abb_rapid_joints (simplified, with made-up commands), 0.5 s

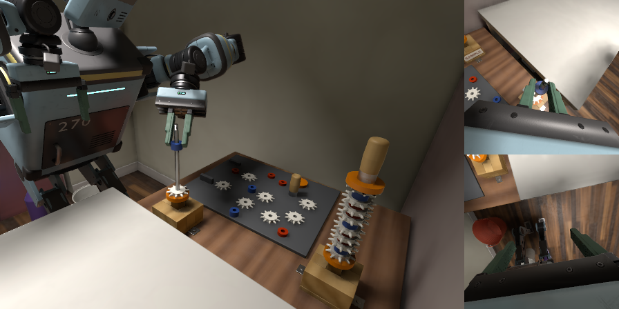R joints 147 45 -74 138 -54 98 -82, 291 -164 1007, 0 0 -100, 0 -100 0, 110. L joints 145 30 -100 112 -96 44 35, 524 -31 987, 39 -59 -71, -84 -55 0, 25. Torso joints 313. Base. Camera 903 -399 1208, -48 76 -43, 83 56 7
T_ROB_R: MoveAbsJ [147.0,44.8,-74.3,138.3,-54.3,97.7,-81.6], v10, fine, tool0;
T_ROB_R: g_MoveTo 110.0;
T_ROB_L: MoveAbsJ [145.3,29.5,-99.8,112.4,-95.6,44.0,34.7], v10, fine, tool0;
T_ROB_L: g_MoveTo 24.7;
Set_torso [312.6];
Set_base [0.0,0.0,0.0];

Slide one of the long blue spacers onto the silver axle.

T_ROB_R: MoveAbsJ [147.2,44.8,-74.2,138.2,-54.0,97.8,-81.7], v10, fine, tool0;
T_ROB_L: MoveAbsJ [136.0,28.9,-105.8,114.6,-114.0,38.8,44.0], v200, fine, tool0;
T_ROB_L: g_MoveTo 0.2;
Set_torso [311.1];
Set_base [0.1,0.0,0.0];
